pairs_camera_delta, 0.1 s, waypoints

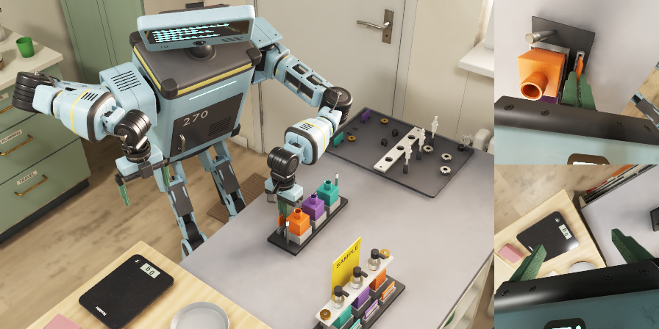R -270 71 1585, 6 78 63, 83 -39 40, 110. L 116 153 1836, 6 78 62, -77 -36 53, 4. Base. Camera 1362, -6 -77 -63

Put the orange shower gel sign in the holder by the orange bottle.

R: position x=+0 y=+0 z=+0 rotation rx=+0.1 ry=+0.0 rz=+0.0 | L: position x=+1 y=+8 z=+8 grip=-3 | base forward=+0 left=+0 turn_left=+0.0
